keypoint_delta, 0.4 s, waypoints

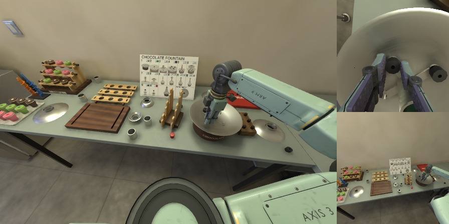R 201 423 373, 0 100 0, -11 0 99, 23. Base. Camera 549, 0 71 70, 100 0 0

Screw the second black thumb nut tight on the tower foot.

R501500500472500515528500484 B500500500
